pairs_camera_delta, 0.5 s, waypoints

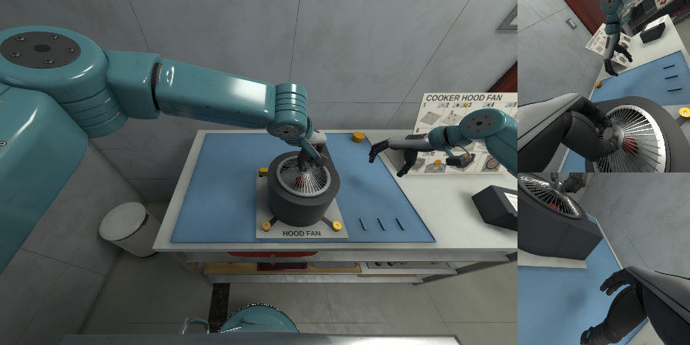R 420 -24 570, 0 66 75, -63 -58 51, 74, tips 15 1 124, 24 89 125, 6 92 125. L 130 -24 477, -1 63 77, -71 54 -45, 19, tips 16 -29 124, 24 -63 125, 8 -64 125. Base. Head 0 49. Camera 1333, 0 -66 -75

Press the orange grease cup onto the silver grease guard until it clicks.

R: position x=-74 y=-61 z=+86 rotation rx=+0.3 ry=+21.3 rz=+23.9 grip=-23 thumb thumb_x=+1 thumb_y=+13 thumb_z=+0 index index_x=-1 index_y=-5 index_z=+0 middle middle_x=+0 middle_y=-8 middle_z=-1 | L: position x=+0 y=-5 z=-6 rotation rx=-0.3 ry=+0.0 rz=+0.2 grip=+16 thumb thumb_x=-1 thumb_y=+7 thumb_z=+0 index index_x=+0 index_y=-8 index_z=+0 middle middle_x=+0 middle_y=-8 middle_z=+0 | base forward=+0 left=+0 turn_left=+0.0 | head pan=-0.2 tilt=+0.1
